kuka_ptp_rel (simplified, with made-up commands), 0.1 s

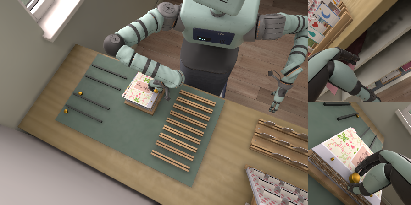R joints 111 61 -95 125 -133 136 -46, 416 -216 854, 0 0 -100, -18 -98 0, 27, tips 13 20 105, 18 59 105, 4 60 105. L joints -35 44 23 143 58 -66 35, 287 384 720, -1 0 -100, -100 0 1, 81, tips 13 10 103, 18 -89 104, 3 -90 105. Torso joints 137. Base. Camera 837 -8 1832, -34 -19 -92, -26 96 -10

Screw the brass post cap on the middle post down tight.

R: PTP_REL {A1 1.98, A2 1.11, A3 -2.31, A4 4.01, A5 -3.31, A6 -3.83, A7 -5.07}
R: GRIP(27.0)
